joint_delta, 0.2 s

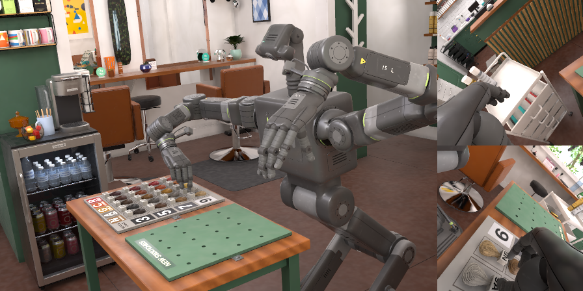R joints 89 84 -87 123 123 -62 -61, 328 -246 893, 0 10 -100, 0 100 10, 20, tips 15 22 124, 15 72 126, 6 43 73, -10 40 64, -22 39 57. L joints 3 111 30 98 105 -76 19, 439 433 1149, 0 0 -100, -100 0 0, 96, tips 15 12 123, 21 -106 124, 4 -106 125, -13 -107 122, -28 -104 102. Torso joints 226. Base. Camera 1007 1127 1430, -50 -83 -26, -84 53 -8

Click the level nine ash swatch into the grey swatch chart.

R482496490496490519486499t500500501i500500500m499500500r500500501l500500501 L498502500499501501500500
